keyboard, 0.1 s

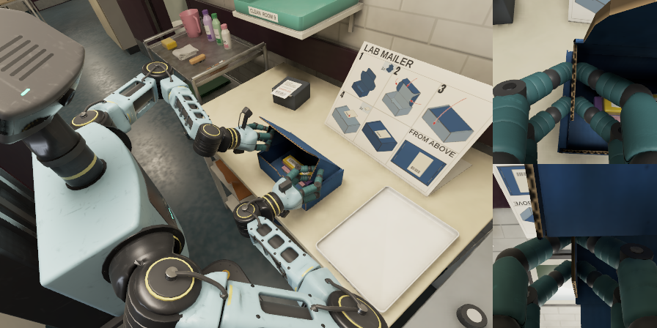R 93 558 438, 84 4 55, -54 -3 84, 0, tips 18 -7 130, 19 6 131, -19 7 130, -19 -6 131. L -24 542 602, 70 51 50, 59 -3 -80, 0, tips 18 6 130, 19 -7 130, -19 -9 130, -19 4 130. Base. Camera 673, -13 73 67, 98 17 0

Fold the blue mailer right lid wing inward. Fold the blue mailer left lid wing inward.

-
